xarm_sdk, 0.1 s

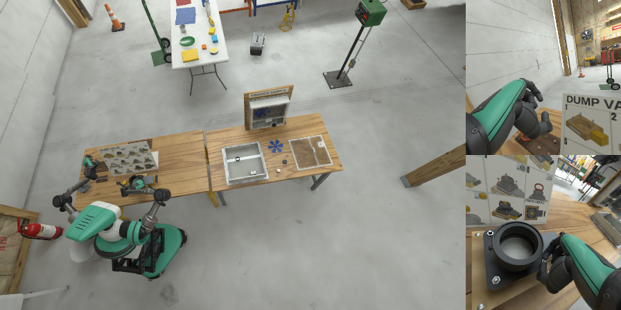R 455 -28 65, 8 15 -99, 87 -50 0, 0, tips 18 36 105, 19 54 107, 7 45 63, -11 43 56, -22 42 50. L 595 325 271, 66 18 -73, -38 -75 -54, 13, tips 17 -27 106, 17 -67 108, 7 -44 74, -10 -40 66, -21 -39 60. Base. Camera -25 -989 1757, 44 10 -89, 10 -99 -7
right.set_servo_cartesian([455.0, -27.9, 64.6, -179.8, -9.9, 60.3])
right.set_gripper_position(0)
right.move_thumb(17.9, 36.1, 105.3)
right.move_index(19.0, 53.6, 106.6)
right.move_middle(6.8, 44.7, 63.0)
right.move_ring(-10.6, 43.4, 55.5)
right.move_little(-21.9, 41.8, 50.4)
left.set_servo_cartesian([594.9, 324.7, 271.1, -143.5, -25.6, -44.4])
left.set_gripper_position(116)
left.move_thumb(17.2, -27.0, 106.1)
left.move_index(17.4, -66.7, 107.7)
left.move_middle(6.5, -43.5, 73.8)
left.move_ring(-9.8, -40.2, 66.3)
left.move_little(-21.0, -39.1, 60.1)
base.move(0.0, 0.0, 0.0)

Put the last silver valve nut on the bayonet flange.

right.set_servo_cartesian([454.3, -28.4, 61.4, -179.9, -9.8, 60.3])
right.move_thumb(18.4, 39.7, 103.5)
right.move_index(19.9, 48.9, 104.4)
right.move_middle(6.8, 44.3, 63.6)
right.move_ring(-10.3, 42.8, 55.7)
right.move_little(-21.2, 41.0, 51.2)
left.set_servo_cartesian([594.9, 324.7, 271.0, -143.6, -25.6, -44.4])
left.set_gripper_position(118)
left.move_thumb(16.7, -26.9, 106.9)
left.move_index(16.8, -66.9, 107.6)
left.move_middle(6.5, -43.5, 73.9)
left.move_ring(-9.9, -40.3, 66.3)
left.move_little(-20.7, -39.1, 60.0)
base.move(-0.1, -0.2, 0.0)
